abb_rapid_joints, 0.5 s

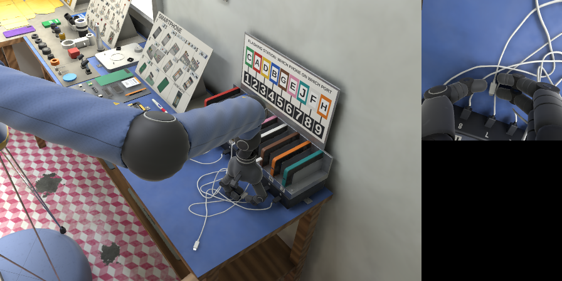R joints 94 65 -118 94 -65 -1 8, 709 -589 5, 3 0 -100, -35 94 -1, 16, tips 0 -20 159, 15 19 160, -15 19 160. Torso joints 705. Base. Camera 107 -1206 1001, 45 60 -66, 81 -59 1
MoveAbsJ [94.2,65.4,-117.8,93.6,-64.6,-0.9,7.5], vmax, fine, tool0;
g_MoveTo 16.4;
Set_thumb [0.0,-19.9,158.6];
Set_index [15.2,18.8,159.9];
Set_middle [-15.2,19.1,159.8];
Set_torso [704.6];
Set_base [0.0,0.0,0.0];

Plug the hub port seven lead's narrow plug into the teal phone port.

MoveAbsJ [94.4,64.6,-118.1,97.0,-65.7,-6.9,11.5], vmax, fine, tool0;
g_MoveTo 16.3;
Set_thumb [0.0,-20.7,158.7];
Set_index [15.2,19.1,160.4];
Set_middle [-15.2,18.7,160.3];
